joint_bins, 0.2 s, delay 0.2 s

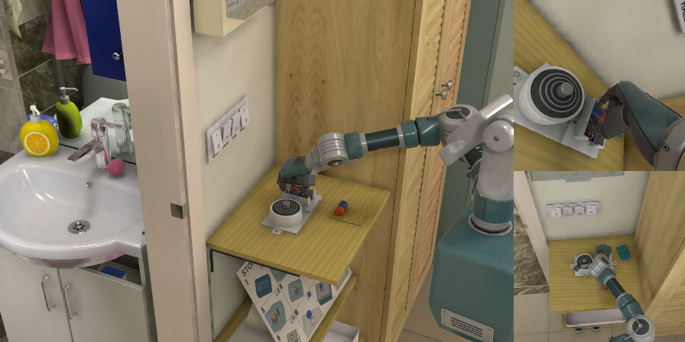R joints 95 55 -106 91 -125 49 -139, 664 -286 35, 12 -21 -97, 99 15 9, 18, tips 15 24 124, 15 70 125, 6 43 73, -10 40 65, -21 38 58. Torso joints 626. Base. Camera -216 1143 1155, 49 -69 -53, -82 -57 -1

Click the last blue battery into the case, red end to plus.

134 130 131 131 135 134 123 49 128 128 128 128 128 128 128 128 128 128 128 128 128 128 128 128 128 128 128
